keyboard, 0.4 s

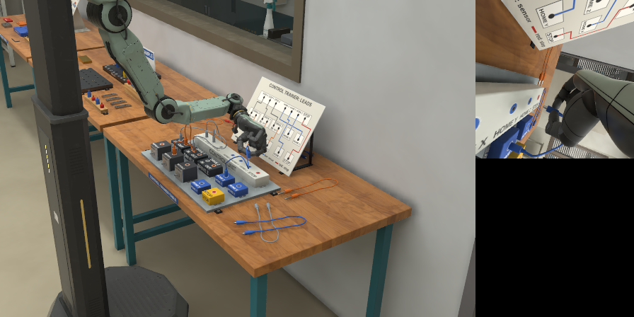R 52 969 2007, -25 44 -86, 96 1 -27, 0, tips 23 41 129, 25 66 131, 8 54 76, -13 52 67. Base. Camera 1078, 0 44 90, 100 -1 0

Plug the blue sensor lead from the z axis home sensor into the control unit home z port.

> d2 f20 w2 k9 j3 thumb 1 4 -2 index 1 -3 -2
